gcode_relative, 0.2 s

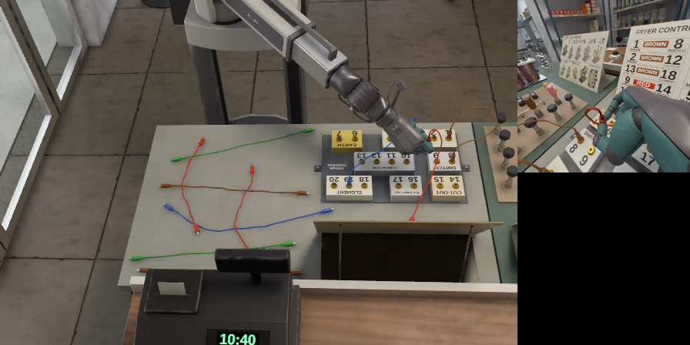R 480 620 135, -31 63 -71, 91 41 -3, 0, tips 19 37 103, 19 59 104, 7 32 70, -7 29 64, -17 31 56. Base. Camera 1724 432 1484, -63 -15 -76, -13 99 -9

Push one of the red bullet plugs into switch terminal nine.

G91 G1 X-17.4 Y4.8 Z-11.7 A-0.9 B0.5 C1.5 S0.0
